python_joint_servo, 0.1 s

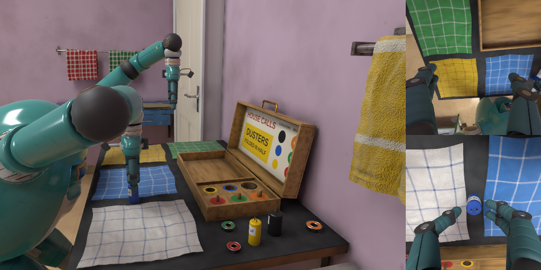R joints 143 72 -83 137 115 -82 -4, 343 -120 66, 0 1 -100, -13 99 1, 43, tips 0 -31 145, 12 30 147, -12 30 147. L joints 162 80 -93 96 -57 108 -38, 468 241 247, 0 0 -100, 0 -100 0, 126, tips 0 75 145, 12 -74 147, -12 -74 147. Torso joints 288. Base. Camera 445 -901 413, 12 96 -25, 99 -12 2
right.servo_j([2.497, 1.264, -1.448, 2.395, 2.002, -1.438, -0.066])
right.gripper.move(0.043)
right.move_thumb(0.000, -0.031, 0.145)
right.move_index(0.012, 0.030, 0.147)
right.move_middle(-0.012, 0.030, 0.147)
left.servo_j([2.832, 1.399, -1.631, 1.670, -0.988, 1.892, -0.664])
left.gripper.move(0.126)
left.move_thumb(0.000, 0.075, 0.145)
left.move_index(0.012, -0.074, 0.147)
left.move_middle(-0.012, -0.074, 0.147)
torso.move(0.288)
base.move(0.000, 0.000, 0.000)

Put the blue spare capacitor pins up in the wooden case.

right.servo_j([2.478, 1.260, -1.457, 2.408, 1.975, -1.425, -0.056])
right.gripper.move(0.045)
right.move_thumb(0.000, -0.031, 0.146)
